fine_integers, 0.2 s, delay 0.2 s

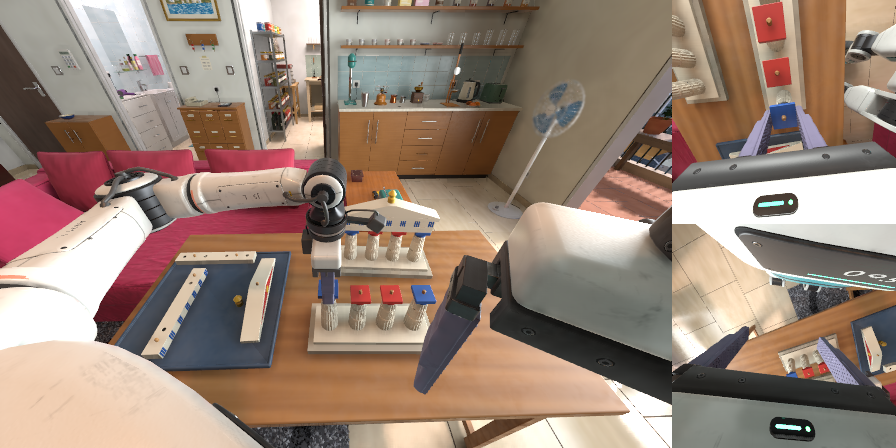R 248 -61 374, 0 0 -100, 1 100 0, 128. L 406 202 178, 0 1 -100, -88 -48 -1, 43. Base. Camera 146 41 594, 69 38 -61, 48 -88 0
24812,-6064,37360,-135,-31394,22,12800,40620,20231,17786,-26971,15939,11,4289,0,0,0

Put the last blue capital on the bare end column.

24780,-6031,37354,-137,-31391,16,12800,40617,20234,17386,-26973,15957,-42,2790,-1,4,4
